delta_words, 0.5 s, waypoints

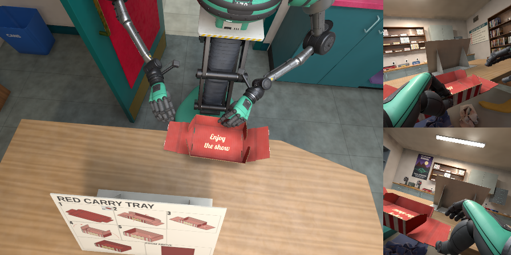R -55 708 375, 42 65 -64, -9 -67 -74, 62, tips 15 8 125, 21 85 126, 4 85 125, -12 86 122, -28 88 109. L 152 729 363, -66 70 -28, 21 52 83, 0, tips 16 -41 124, 21 -52 126, 3 -50 124, -13 -48 122, -27 -49 110. Base. Camera 765, 3 91 41, 100 -4 0

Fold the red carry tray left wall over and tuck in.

R down 16 near 3 cw 1 close 1t500500500i500500500m500500500r500500500l500501500 L away 2 tipaway 0t504467482i498525488m501506497r501506497l500500500 B500500500
